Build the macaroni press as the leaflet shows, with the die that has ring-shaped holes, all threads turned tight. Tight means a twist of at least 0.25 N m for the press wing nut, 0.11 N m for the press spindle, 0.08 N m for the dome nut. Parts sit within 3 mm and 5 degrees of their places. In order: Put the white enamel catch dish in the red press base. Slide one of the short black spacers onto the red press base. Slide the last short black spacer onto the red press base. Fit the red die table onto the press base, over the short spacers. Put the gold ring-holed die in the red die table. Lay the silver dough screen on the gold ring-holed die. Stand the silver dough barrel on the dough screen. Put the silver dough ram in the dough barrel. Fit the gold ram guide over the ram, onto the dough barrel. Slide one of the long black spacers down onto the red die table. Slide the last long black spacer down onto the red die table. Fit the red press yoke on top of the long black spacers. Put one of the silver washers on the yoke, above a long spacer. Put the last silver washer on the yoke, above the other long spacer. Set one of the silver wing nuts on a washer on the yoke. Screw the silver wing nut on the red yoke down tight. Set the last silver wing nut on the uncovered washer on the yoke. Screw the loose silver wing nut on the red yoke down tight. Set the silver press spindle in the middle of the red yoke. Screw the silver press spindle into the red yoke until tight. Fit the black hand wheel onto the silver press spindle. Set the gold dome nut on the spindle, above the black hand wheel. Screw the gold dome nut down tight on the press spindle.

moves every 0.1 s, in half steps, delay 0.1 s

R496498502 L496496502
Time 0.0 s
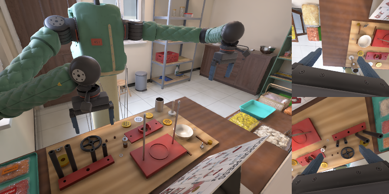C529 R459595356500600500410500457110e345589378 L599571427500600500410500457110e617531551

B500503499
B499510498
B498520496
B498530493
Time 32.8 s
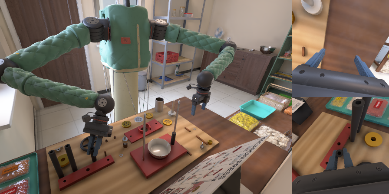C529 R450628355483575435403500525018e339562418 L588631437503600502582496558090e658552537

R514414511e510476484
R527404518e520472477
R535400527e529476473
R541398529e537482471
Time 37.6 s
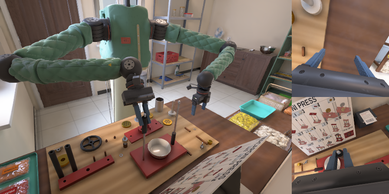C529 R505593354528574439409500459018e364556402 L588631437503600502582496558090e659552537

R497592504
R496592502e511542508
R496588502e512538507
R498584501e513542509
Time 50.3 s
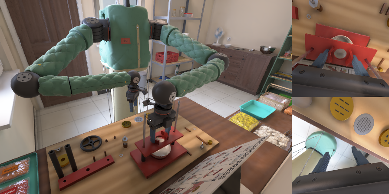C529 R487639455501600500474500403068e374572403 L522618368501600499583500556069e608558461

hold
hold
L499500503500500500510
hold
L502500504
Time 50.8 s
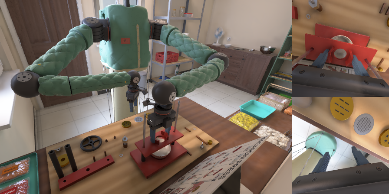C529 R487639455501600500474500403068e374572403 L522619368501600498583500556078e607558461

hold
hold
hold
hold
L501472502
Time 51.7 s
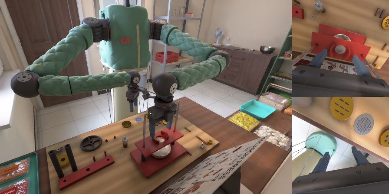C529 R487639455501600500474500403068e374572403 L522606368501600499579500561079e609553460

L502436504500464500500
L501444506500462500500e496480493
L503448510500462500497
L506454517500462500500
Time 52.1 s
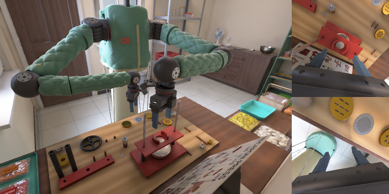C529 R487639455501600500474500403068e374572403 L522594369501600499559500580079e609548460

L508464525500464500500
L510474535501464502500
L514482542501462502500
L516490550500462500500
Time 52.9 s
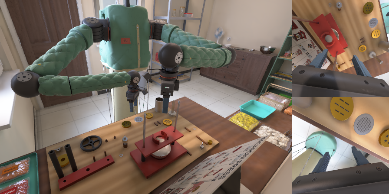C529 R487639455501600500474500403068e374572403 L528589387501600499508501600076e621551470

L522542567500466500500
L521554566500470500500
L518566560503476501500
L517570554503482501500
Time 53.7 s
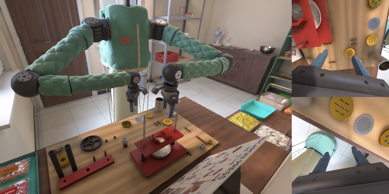C529 R487639455501600500474500403068e374572403 L535617411500600500473500596073e633567490

L516568555500482500500
L516568552500482500500e515534544
L515566548500484500500e513530540
L512554539500486500500
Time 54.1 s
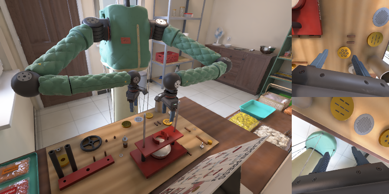C529 R487639455500600500474500403068e374572403 L539632421500600500461501592073e637574500

L508536530500490500500
L503516516
hold
hold
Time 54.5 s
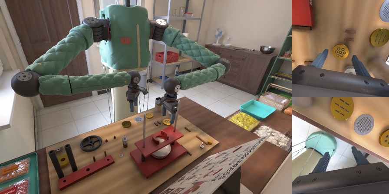C529 R487639455500600500474500403068e374572403 L540637425500600500457501590073e638576504

L499498503
L499498503
hold
L498498501
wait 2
L499498503
hold
L499504503
L501518502
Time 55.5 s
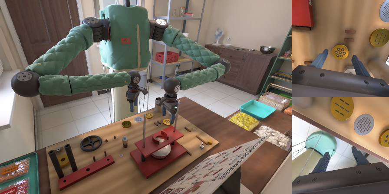C529 R487639455500600500474500403068e374572403 L540637425500600500457500590073e638577504

L502526504
L502526504
L501516502
L498506501
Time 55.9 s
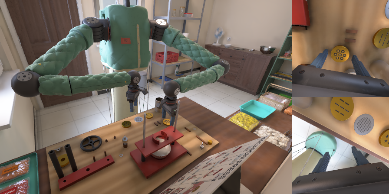C529 R487639455500600500474500403068e374572403 L540643426500600500457500590073e637579505

hold
L498496501501500502460
L499496503501500502460
L501498502500500500460
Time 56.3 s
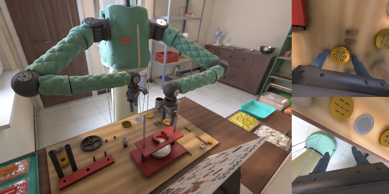C529 R487639455500600500474500403068e374572403 L540643425500600500457500590070e637579505

L501498502499500498460
L500498500500500500490
L498498501500500500490
L499498503500500500490
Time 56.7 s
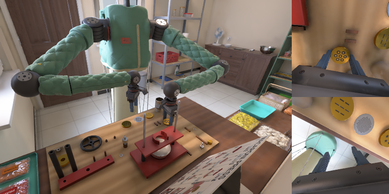C529 R487639455500600500474500403068e374572403 L540643425500600500457500590055e637579505

hold
hold
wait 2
L499476503
L496454497500498500500
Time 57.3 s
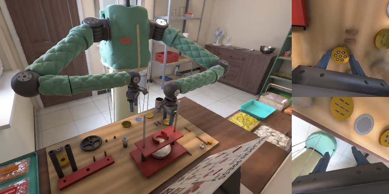C529 R487639455500600500474500403068e374572403 L540643426500600500457500590055e637579505

L481436483500496500500
L462430467500494500500
L447428455500490500500e460482426
L442432448500488500500e453484423
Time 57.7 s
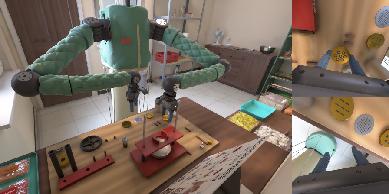C529 R487639455500600500474500403068e374572403 L535630421500600500454500589055e633575495

L442436448499488498500e449484423
L441432447498488501500
L449436440498488501500
L455442431498488501500
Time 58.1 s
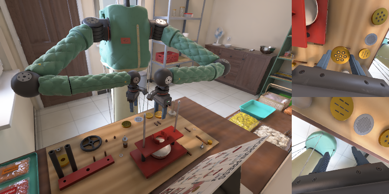C529 R487639455500600500474500403068e374572403 L522617409500600500446500584055e623571480

L471454418500486500500
L486464411500486500500
L503478405500488500500
L514488404497488499500
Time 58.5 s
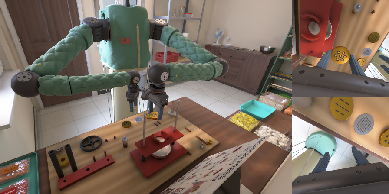C529 R487639455501600500474500403068e374572403 L517608391500600501438499579055e613567469

L522492403497488499500e461484461
L521496410498488501500e463484465
L519512435498492501500
L511522463497494499500
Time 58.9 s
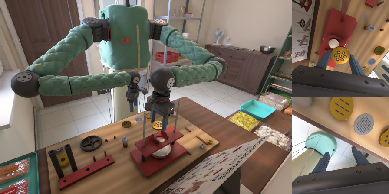C529 R487639455501600500474500403068e374572403 L520608371499600501432499573055e606564462

L506518486
hold
hold
L502496504
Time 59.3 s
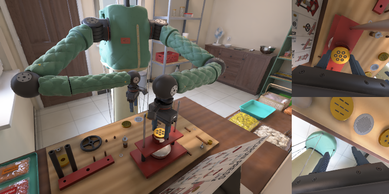C529 R487639455501600500474500403068e374572403 L521612368500600500430500572055e605565462

hold
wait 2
L504496503
hold
hold
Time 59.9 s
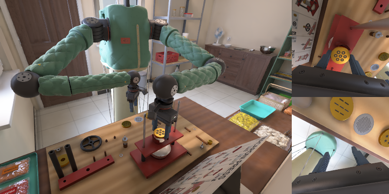C529 R487639455501600500474500403068e374572403 L522612368500600500430500572055e605565462

hold
L502504504495500504500
L502512504493500508500
L504516505
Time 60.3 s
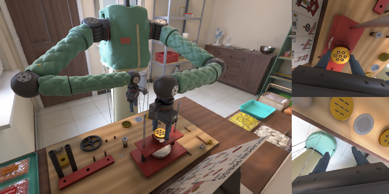C529 R487639455501600500474500403068e374572403 L522613368497600497430500572055e607567464

L502514504499500503500
hold
hold
hold
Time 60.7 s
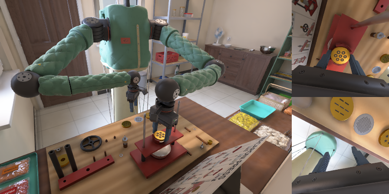C529 R487639455501600500474500403068e374572403 L522616368496600497430500572055e607569465

hold
L502506504
L502514504
L501518502
L501514502
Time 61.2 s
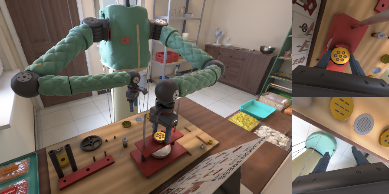C529 R487639455501600500474500403068e374572403 L522618368496600497431500572055e607570465

L501508502
hold
hold
hold
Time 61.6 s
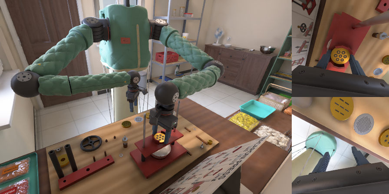C529 R487639455501600500474500403068e374572403 L522619368496600497431500572055e606570465

L501496502
L501490502
hold
L501492502
L501496502
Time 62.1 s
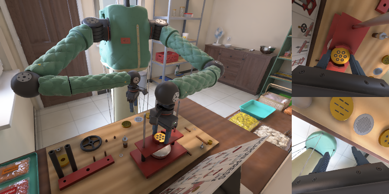C529 R487639455501600500474500403068e374572403 L522618367496600497431500572055e606570465

L501500502
L501502502
L501504502
L501502502
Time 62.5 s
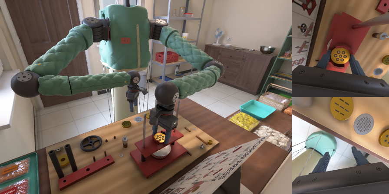C529 R487639455501600500474500403068e374572403 L522619367496600497431499572055e606570465

hold
hold
L501504502500500500511
hold
hold
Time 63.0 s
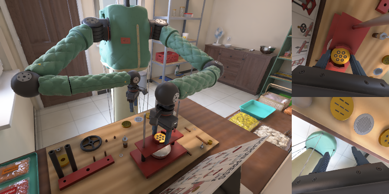C529 R487639455501600500474500403068e374572403 L522619367496600497431499572066e606571465

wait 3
L502478504
L499454507
L493438528
L486438554e519480506
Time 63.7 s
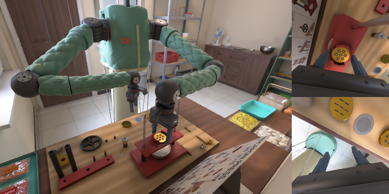C529 R487639455501600500474500403068e374572403 L522614368496600497430499572066e607568465

L480448579
L474462593500500500503
L470472603502498499500
L470472603502498499504
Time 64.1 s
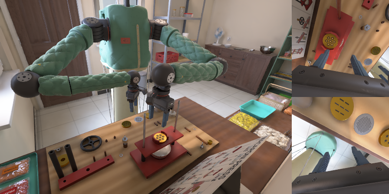C529 R487639455501600500474500403068e374572403 L517604385497600497430500572066e613567469

L473474604502500499500
L477476604504500498500e518504518
L485482607e527496523
L497492608e540470527
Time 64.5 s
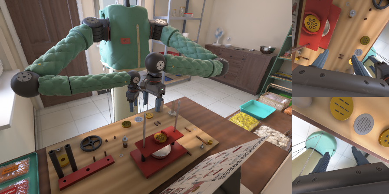C529 R487639455501600500474500403068e374572403 L512599406498600498430500571070e619567474

L514504611502500499500e548474539
L527514607502498499503e550494552
L536524602
L542528600502500499505
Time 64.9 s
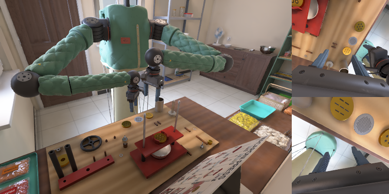C529 R487639455501600500474500403068e374572403 L515601428499600498429501571070e629564484

L545532598504500498500
R502498499500498500500 L545532598
R506498486500486500500 L544534594
R512498470500474500500 L539538585
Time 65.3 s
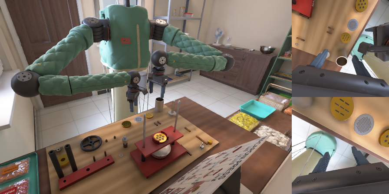C529 R487639455501600500476500403068e374571403 L524608448499600499429500570075e640568501

R517498461500470500500 L526544558502500499500
R516498459498470501500 L513544531
R515498457498468501500e511470486 L503530512
R515498457500468500500 L500510504
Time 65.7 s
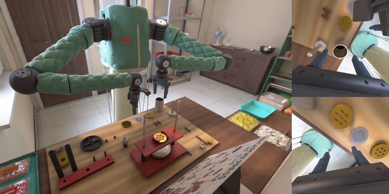C529 R491639446500600500498500400068e375566400 L530617459499600500429500570075e644571510

R516498455500468500500
R517498454500468500500
R517496454500474500500
R516496459500482500500
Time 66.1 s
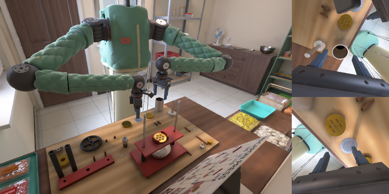C529 R495639436500600500521500402068e377561398 L530618459500600500429500570075e644571511

R508498476
R504498494
hold
hold
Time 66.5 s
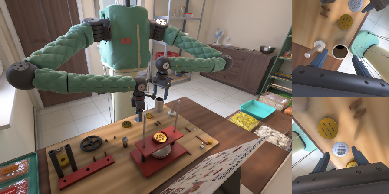C529 R496639432500600501526501404068e378560398 L530618459500600500429500570075e644571511

hold
hold
R496498502 L497498499
L496498500
hold
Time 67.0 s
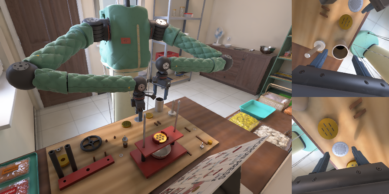C529 R496639432500600500526500403068e377560398 L529618459500600500429500570075e643571510

hold
hold
R499510503
R499520503
R499524503
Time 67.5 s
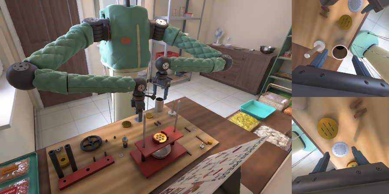C529 R496641432500600500526500403068e378561398 L529618459500600500429500570075e643571510

R498518501
R498510501
hold
hold
